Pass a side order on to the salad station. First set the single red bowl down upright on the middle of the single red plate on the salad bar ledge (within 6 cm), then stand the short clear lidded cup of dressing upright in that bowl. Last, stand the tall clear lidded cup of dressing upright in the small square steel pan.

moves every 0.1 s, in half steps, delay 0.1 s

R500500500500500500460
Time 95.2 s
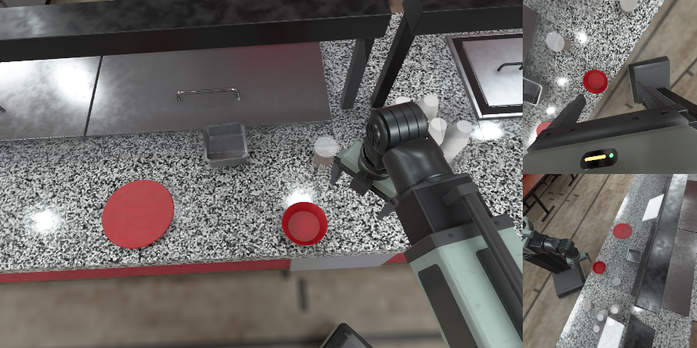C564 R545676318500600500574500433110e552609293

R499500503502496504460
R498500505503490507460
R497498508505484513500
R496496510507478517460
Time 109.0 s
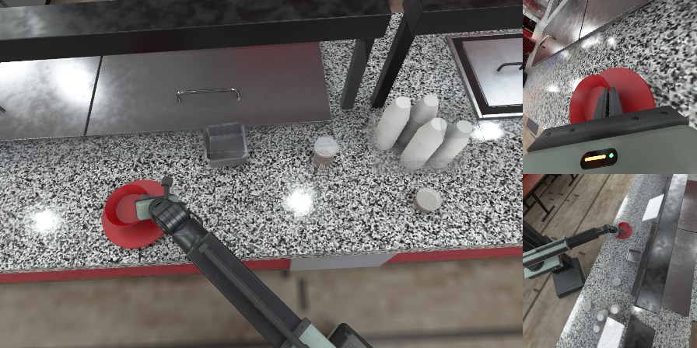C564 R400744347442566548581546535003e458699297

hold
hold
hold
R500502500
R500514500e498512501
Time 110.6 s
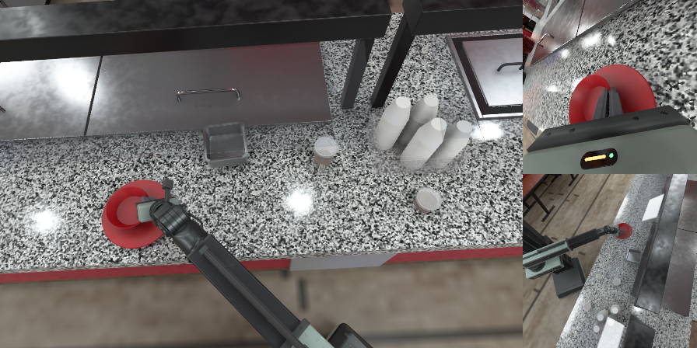C564 R399748347442566548581546535003e457704298

hold
hold
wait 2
R508488494504500505500
R520472491511500511500
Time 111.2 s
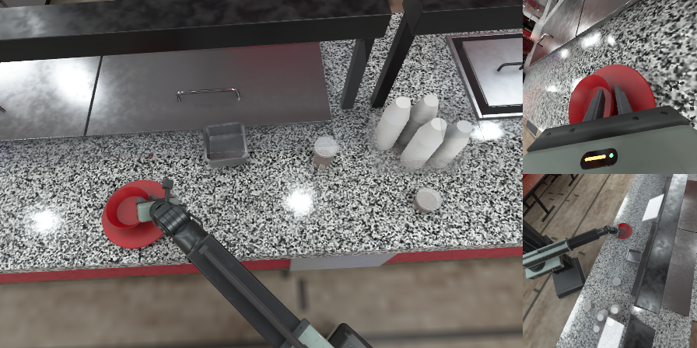C564 R399748347442566548581546535024e457704298

R535458496517500515500
R547448504522500517500
R561442515528502514500
R574444525530502509540
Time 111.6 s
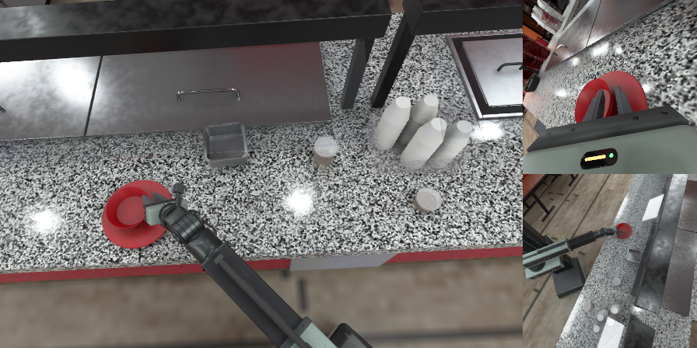C564 R407740346436554555577549541024e468704292

R583454528531498502540
R587468522529494492540
R582490500523490484540
R578510478517486478540
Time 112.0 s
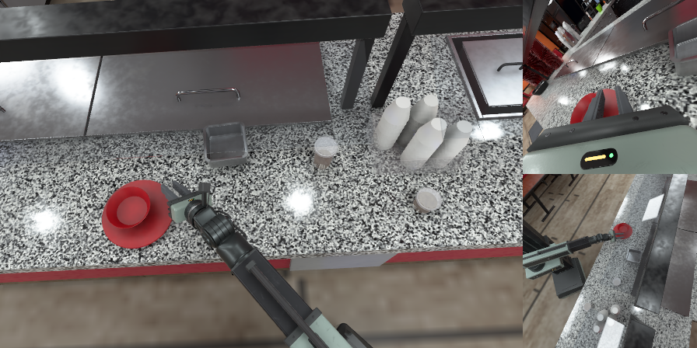C564 R425731351434539564575539553039e486704289

R577520465513484475540
R575524462511482474500
R575524466511482474500
R574522475511484476500
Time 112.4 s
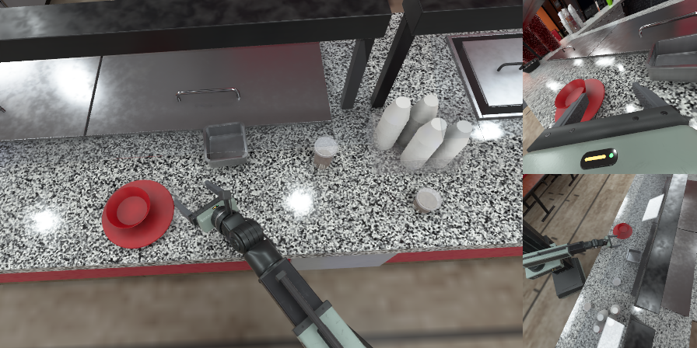C564 R442734344434544561573519565105e502704284

R568518482509488481500
R556512489507490486500
R537508495507494491500
R524504501504498494500
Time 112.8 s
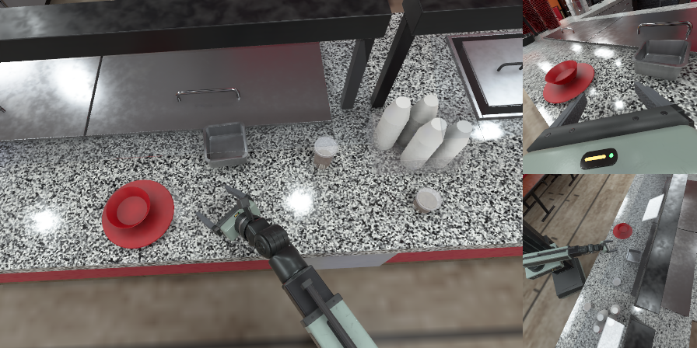C564 R458737340435549558567502574104e516704280

hold
hold
R500500500
hold
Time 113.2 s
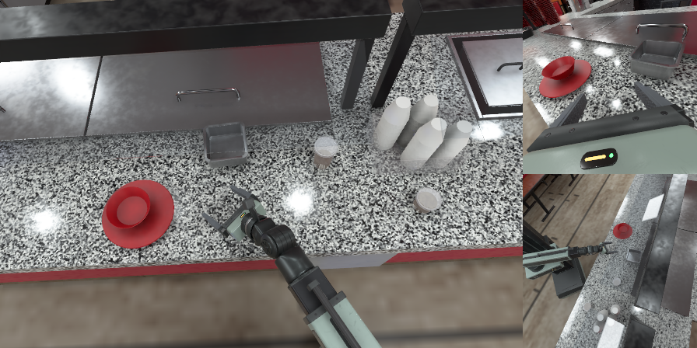C564 R460738340436550558567500574104e517704280

hold
hold
R500498500
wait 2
R523498503500496500500
R549498508500492500500
R573496513500490500500
R589496516500490500500
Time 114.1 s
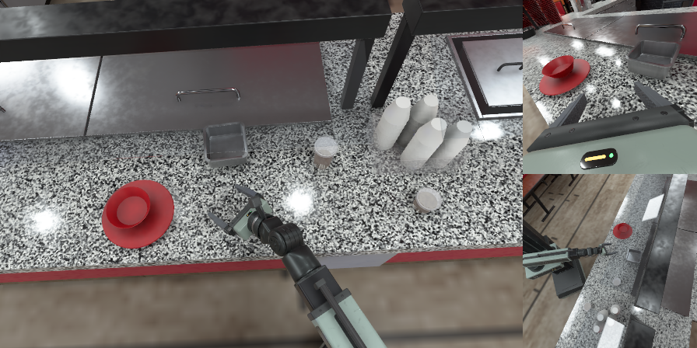C564 R465737341434550556565500576104e523704282

R600494516501490502500
R604494515503492503500
R606492514503494503500
R608490513502496504500
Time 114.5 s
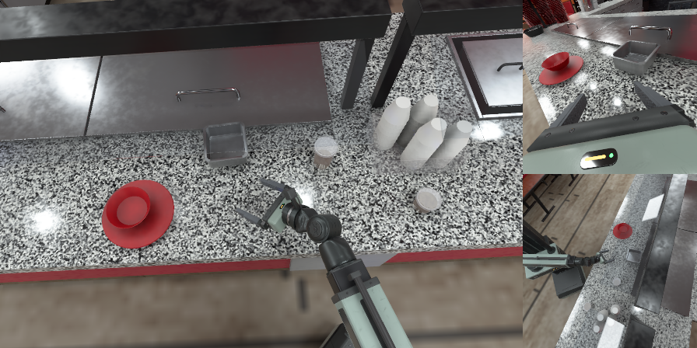C564 R486736344429548552559500581104e543704286

R605490512502498506500
R606490509504498505500
R606490509
R608490509502500506500
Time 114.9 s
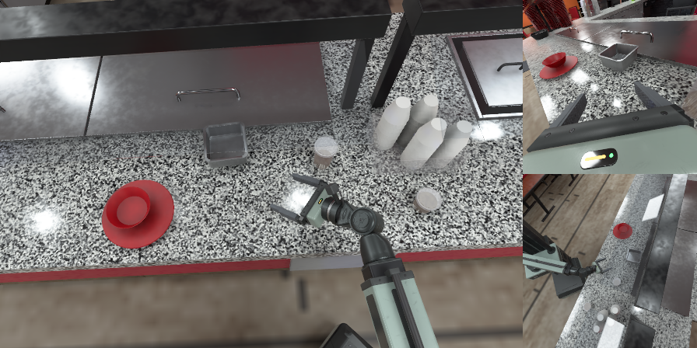C564 R510734347426545551556500583104e564704288

R607488507502502506500
R608488504504504505500
R606490503503504503500
R607490502503504503500
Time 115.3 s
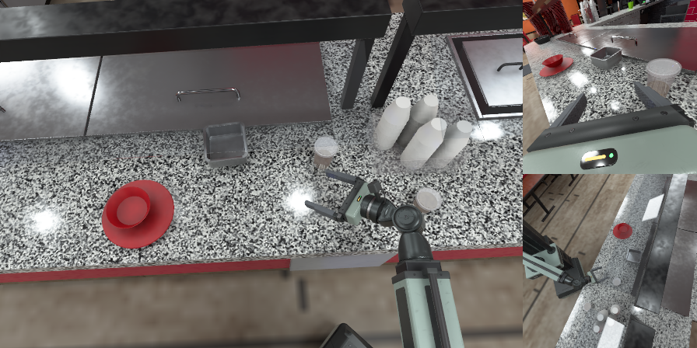C564 R534731348425540552557500582104e584704287

R609492502502506504500
R608492500502506504500
R608494498502506504500
R607496496501508502500
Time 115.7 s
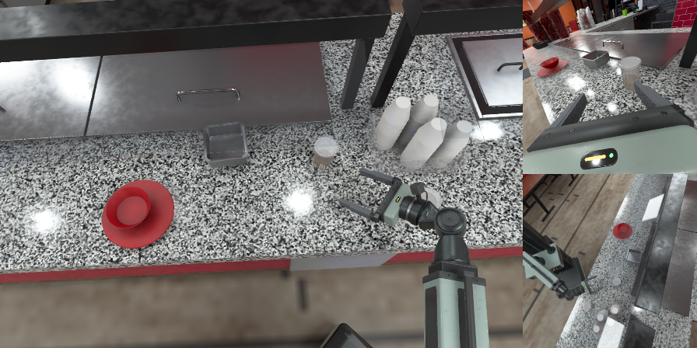C564 R562728348426537556560500580104e608704285

R608498493500510500500
R610502493500510500500
R608506489497510499500
R609512484497510497500
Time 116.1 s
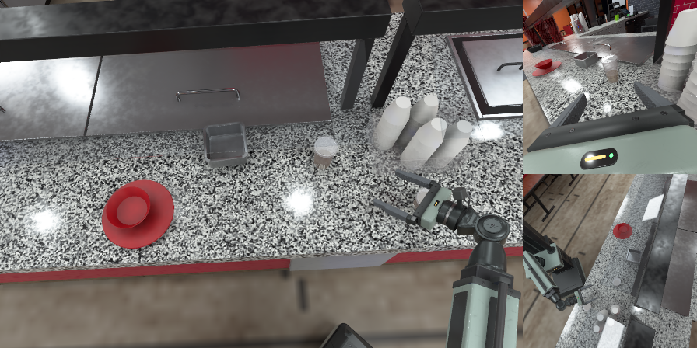C564 R583728346429536560565499576104e622704282

R607518481495510493500
R604524478492512492500
R594532475490512491500
R582536474486510488500
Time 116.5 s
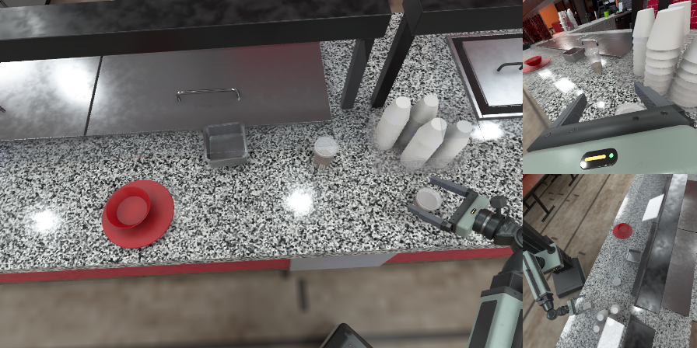C564 R609731341436541565571500570104e641704275

R562534476486508488500
R540528481490506491500
R520520491493504494500
R509510496
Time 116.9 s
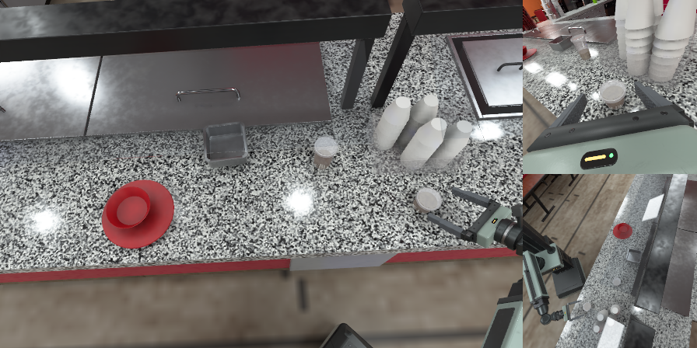C564 R621737336442549565574500567104e646704272

hold
hold
hold
R488512514496500495500
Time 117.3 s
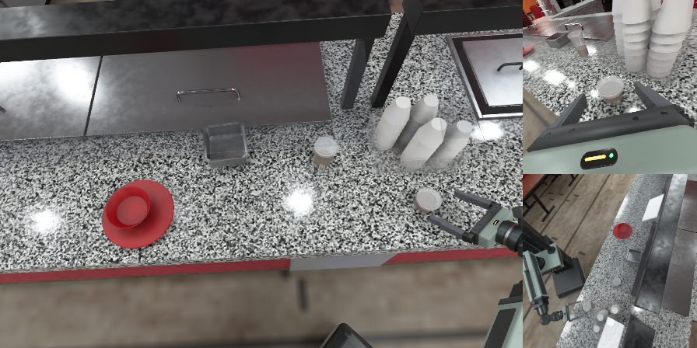C564 R622738336443551564575500567104e646704272

R476522530492500491500
R470526537489500489500
R471526534490500491500
R475522528491500493500
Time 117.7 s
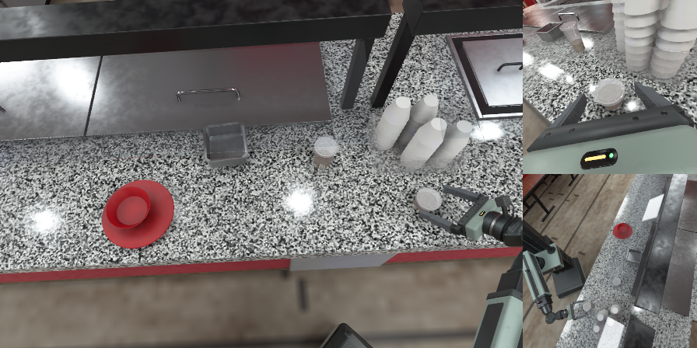C564 R617743342446558561575500567104e641704278

R481518521492500492500
R487512514
R492506508497500497500
R495504504
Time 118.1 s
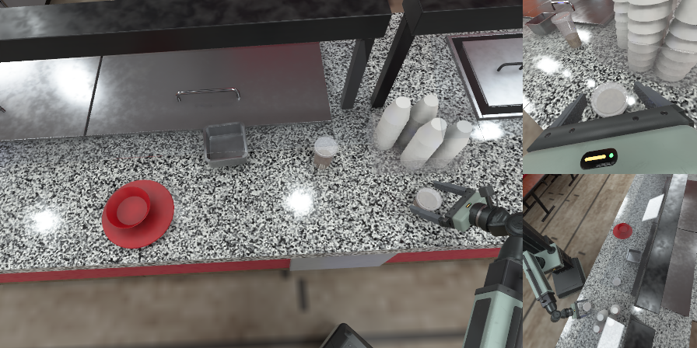C564 R613747346448563558574499567104e636704284

hold
hold
R502500499500500500460
R502500499500500500460
R500500500500500500460
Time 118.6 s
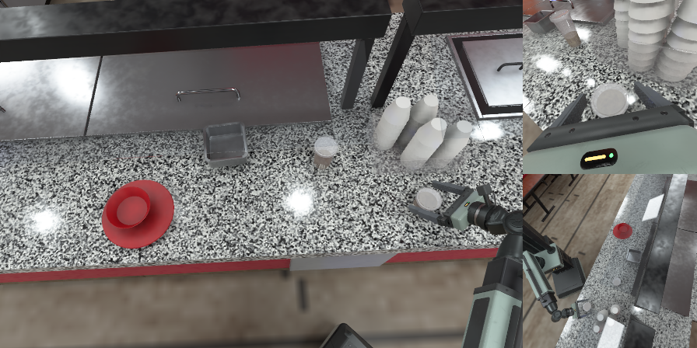C564 R613747346449564557574500567100e636704285

R500500500501500502460
R500500500500500500460
R500500500500500500490
R500500500500500500490
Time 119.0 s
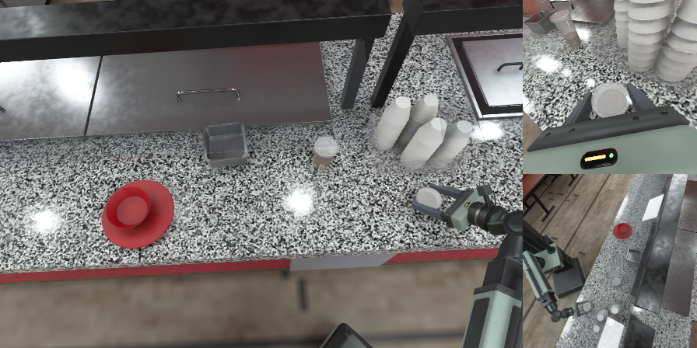C564 R613747346449564557574500567073e636704285

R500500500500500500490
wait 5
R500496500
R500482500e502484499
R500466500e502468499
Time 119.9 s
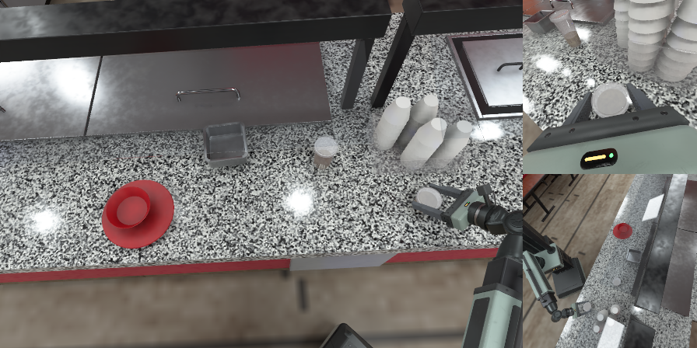C564 R613746346449564557574500567073e635703285

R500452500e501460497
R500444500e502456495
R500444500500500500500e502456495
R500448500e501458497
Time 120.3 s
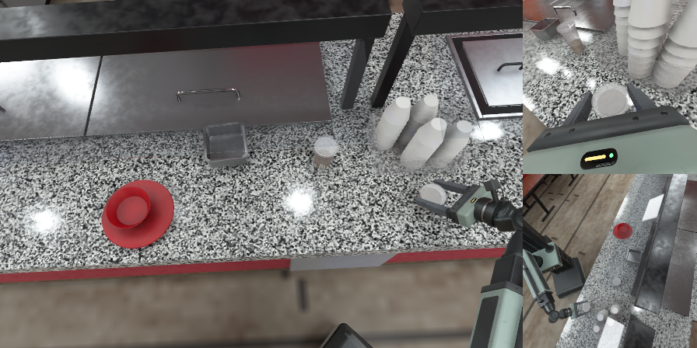C564 R613737347448563558574500567075e636695285

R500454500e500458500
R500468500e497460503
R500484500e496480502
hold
